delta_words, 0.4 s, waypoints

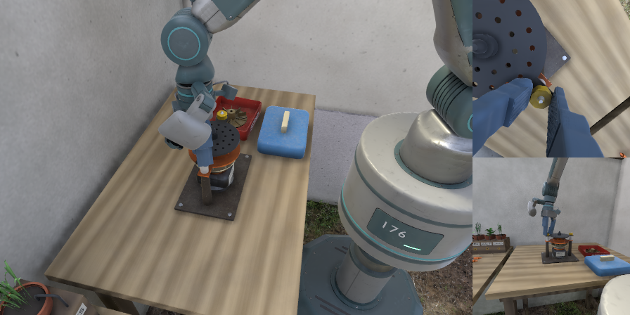R -66 451 466, 4 99 -11, 30 -12 -95, 24. Base. Camera 620, 0 69 72, 100 0 0

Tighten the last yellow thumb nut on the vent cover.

R left 5 up 1 near 1 cw 27 close 24 B500500500
